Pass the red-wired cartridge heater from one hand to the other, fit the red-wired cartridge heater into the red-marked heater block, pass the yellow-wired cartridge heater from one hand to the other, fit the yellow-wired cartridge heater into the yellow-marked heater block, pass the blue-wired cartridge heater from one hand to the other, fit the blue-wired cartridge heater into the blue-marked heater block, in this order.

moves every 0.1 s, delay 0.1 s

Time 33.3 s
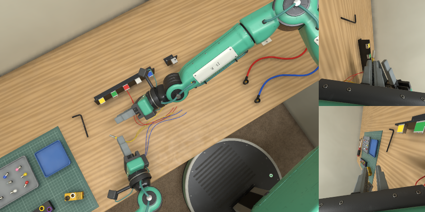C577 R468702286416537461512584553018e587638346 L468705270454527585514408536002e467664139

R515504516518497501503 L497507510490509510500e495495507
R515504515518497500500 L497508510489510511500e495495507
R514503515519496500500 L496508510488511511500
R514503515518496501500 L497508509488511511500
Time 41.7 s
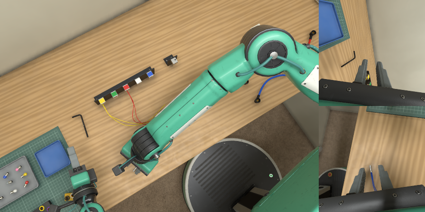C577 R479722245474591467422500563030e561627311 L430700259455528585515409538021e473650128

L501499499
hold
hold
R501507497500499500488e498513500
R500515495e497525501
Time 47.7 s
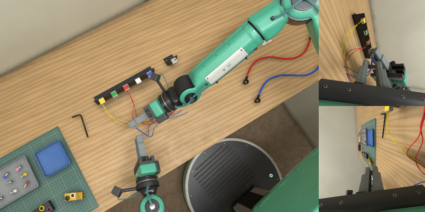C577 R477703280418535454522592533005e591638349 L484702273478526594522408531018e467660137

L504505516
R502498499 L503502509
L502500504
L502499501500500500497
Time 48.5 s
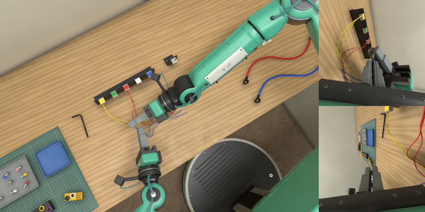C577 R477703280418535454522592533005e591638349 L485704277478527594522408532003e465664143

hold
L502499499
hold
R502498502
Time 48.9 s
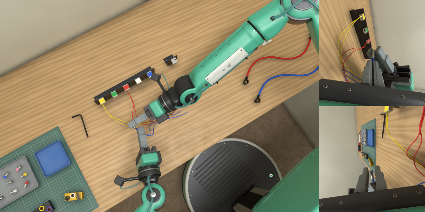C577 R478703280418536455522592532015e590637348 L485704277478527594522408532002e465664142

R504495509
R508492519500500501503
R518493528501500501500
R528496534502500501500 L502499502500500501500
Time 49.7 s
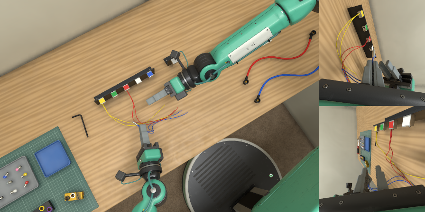C577 R494702301416536458520591537018e613642361 L486706281479530593530411536002e464665145

R538506533504501502503 L513510522488508512500
R538504532504501502500 L513509521488507513500
R539505531504501502500 L513509521489507513500
R538505531504501502500 L513510522488508512500
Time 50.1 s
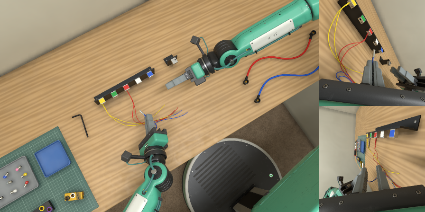C577 R510705315415536462518589542021e635649367 L491710290483543589549426546002e459667159

R534505528503501502500 L512510521488508512500
R530504525503501502500 L512509521488507513500
R523502519 L512509521488507513500
R515501512502500501500 L512509521488508512500
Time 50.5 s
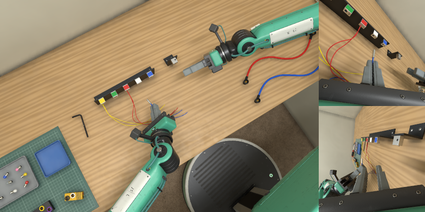C577 R524707328413535465517587546021e658662366 L496715300483555581567446551002e455665178

R508500505 L510510522488508512500
L508510523489507512500
L505508522491505509500e503487542
L502506521493504507500
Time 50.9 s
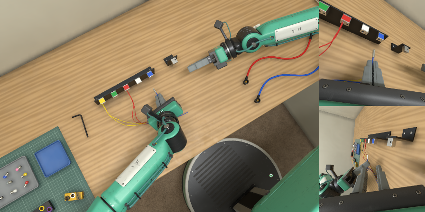C577 R527707330413535465516587547021e664666365 L500720311480567572581469550002e455660202

L497504519
L494503514499501501500
L495501507
hold
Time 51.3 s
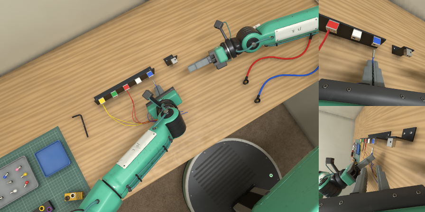C577 R527707330413535465516587547021e664666365 L498721318480568570583474549002e456658208

hold
hold
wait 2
R499500499
L500500498
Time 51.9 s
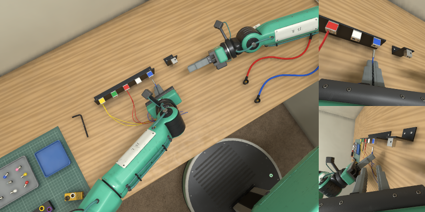C577 R527707330413535465516587547021e664666365 L498721318480568570583474549002e456658208

hold
L500499499
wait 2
L499499501
L498499503
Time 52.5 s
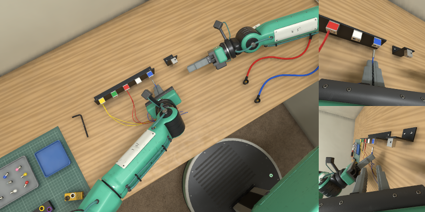C577 R527708330413535465516587547021e664666365 L498722318480568570583474549002e456658208

L498499503
L499499502
R500499498 L500499502
L500499502
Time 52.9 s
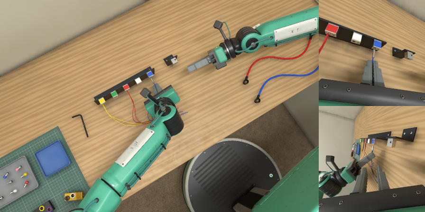C577 R527708330413535465516587547021e664666365 L497722320480568570583474549002e456658209

hold
hold
L500499499
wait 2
L500499499
L499499499
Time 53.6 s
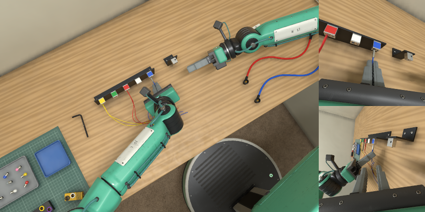C577 R526707330413535465516587547021e664666365 L497721320480568570583474549002e456658209

L499499500
hold
L500499502
L499499502
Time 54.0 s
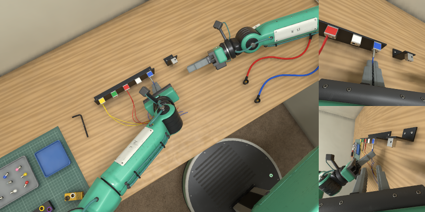C577 R526707330413535465516587547021e663666365 L496721320480568570583474549002e456658209

hold
R500499500 L498499502
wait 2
L500499500
L501499499
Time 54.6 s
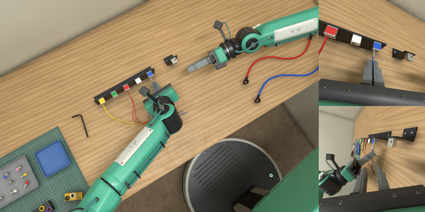C577 R526707330413535465516587547021e663666365 L496721320480569570583474549002e456658209

L501499498
L502499497
hold
hold
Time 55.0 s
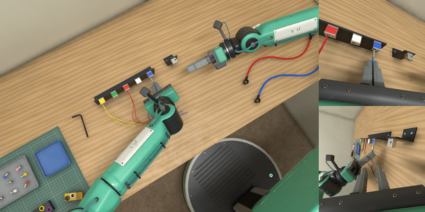C577 R526707330413535465516587547021e663666365 L497721320480568570583474549002e456658209

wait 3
L500500499
L500500500
L500500501
L500499501
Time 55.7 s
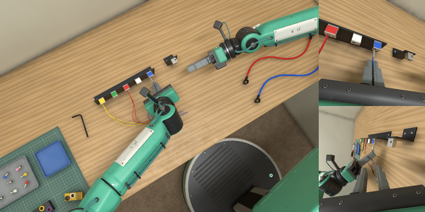C577 R526707330413535465516587547021e663666365 L496722320480568570583474549002e456658209

L499499502
L499499502
hold
hold
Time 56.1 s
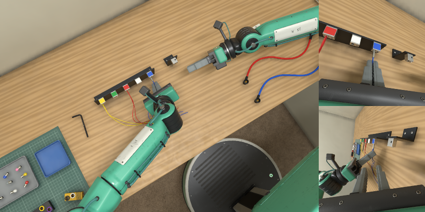C577 R526707330413535465516587547021e663666365 L496722321480568570583474549002e457658210

hold
hold
L499499501
L497499504
L496499505
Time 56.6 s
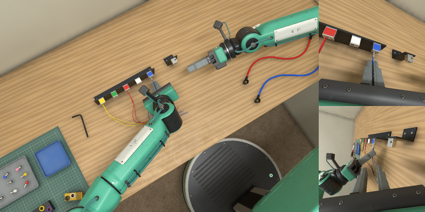C577 R526707330413535465516587547021e663666365 L495722322480568570583474549002e457658210

L497499505
L497500505
L497500505
L496499505
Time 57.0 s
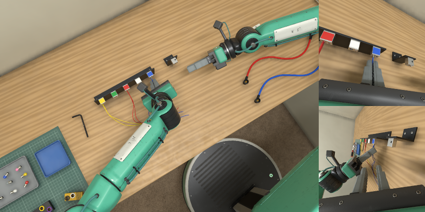C577 R527707330413535465516587548021e663666365 L494722324480569570583474549002e457658211

L496499506
hold
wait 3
L499499500
L500499499501499501513
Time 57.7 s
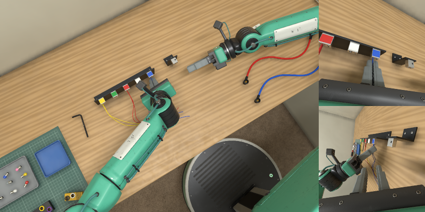C577 R526707330413535465516587547021e663666365 L494722325480569570583474549002e457657212

hold
L501500499500500500500
hold
L501497498
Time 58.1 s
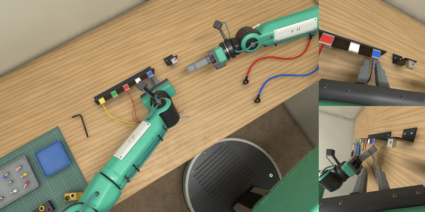C577 R526707330413535465516587547021e663666365 L494722325479568570583474550015e457658212

L502491494
L502482489500500500506
L502472483
L503465479500500500517
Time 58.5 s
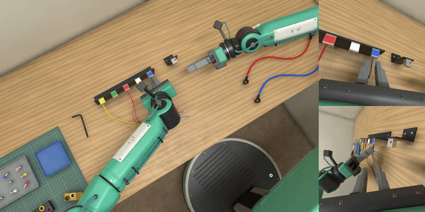C577 R526707330413535465516587547021e663666365 L494718323480569570583474550020e456655210

L506462477
L508461478500500500516
L509464481
L509469485500500500507
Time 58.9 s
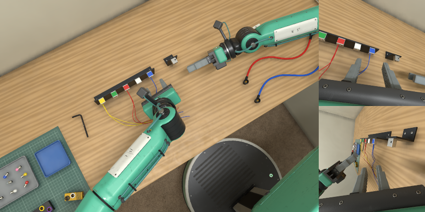C577 R526707330413535465516587547021e664666365 L497700313480568570583474549053e454645200

L507477489
L504484492e500487496
L502492495e500493498
hold
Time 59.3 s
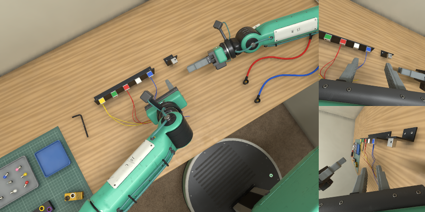C577 R526707330413535465516587547021e663666365 L499692309480568570583474549060e454640198

hold
hold
hold
hold
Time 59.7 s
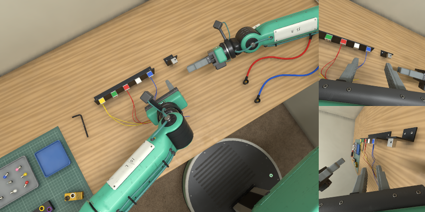C577 R526707330413535465516587547021e663666365 L499691308480568570583474550060e454640198

hold
hold
hold
hold
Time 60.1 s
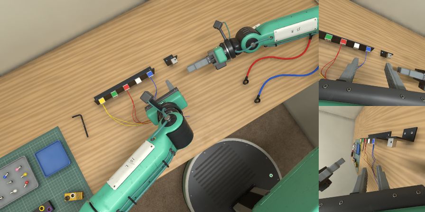C577 R526707330413535465516587547021e663666365 L499691308480568570583474550060e454640198

hold
hold
hold
hold
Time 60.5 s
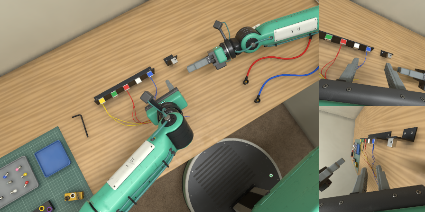C577 R526707330413535465516587547021e663666365 L499691308480568570583474550060e454640198

done
